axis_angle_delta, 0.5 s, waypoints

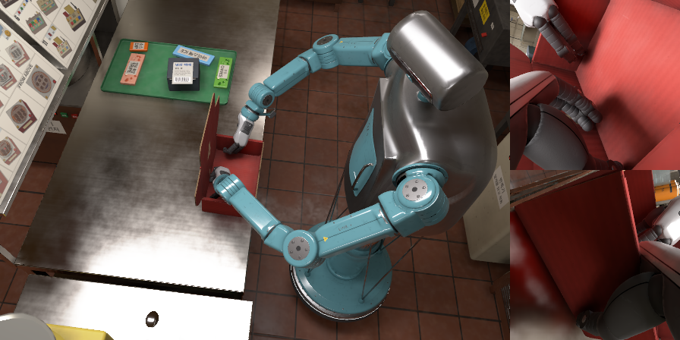R 542 -132 878, 55 -1 -84, 1 100 0, 7, tips 15 37 124, 21 59 125, 4 59 125. L 569 43 878, 42 2 -91, -5 100 0, 49, tips 15 -15 125, 21 -79 125, 4 -79 125. Base. Camera 407 751 2115, 2 -54 -84, -99 -11 4

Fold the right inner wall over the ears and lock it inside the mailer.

right position: 5.0 -3.5 0.1; rotation: 0.02 0.04 1.00 0.8; gripper: 0.0; thumb: 0.1 0.5 -0.1; index: 0.0 -0.2 0.0; middle: 0.0 -0.1 -0.1
left position: 4.7 -3.6 0.0; rotation: -0.03 -0.88 0.47 2.3; gripper: 4.9; thumb: 0.0 -0.1 0.0; index: 0.0 0.0 0.0; middle: 0.0 0.0 0.0
base: 0.0 0.0 0.0
